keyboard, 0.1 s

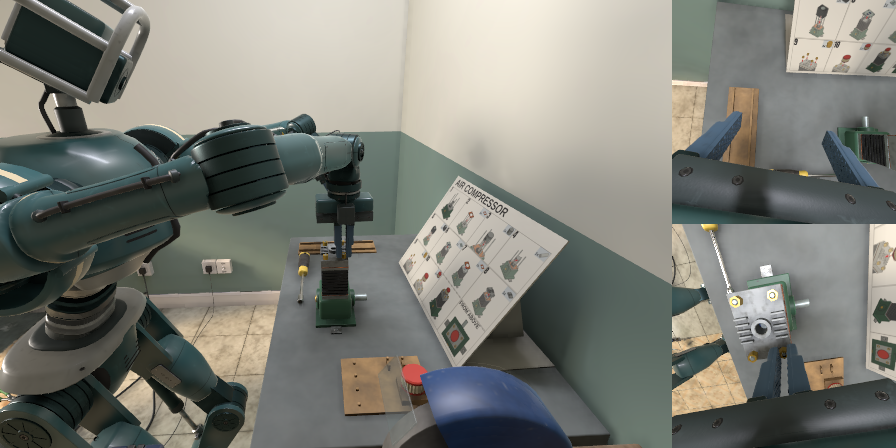R 13 321 635, 0 100 0, 99 0 10, 9. L 11 284 908, 50 87 -6, -13 0 -99, 98. Base. Camera 497, 0 38 93, 100 1 0

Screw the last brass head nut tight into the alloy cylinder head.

R> e13 x3
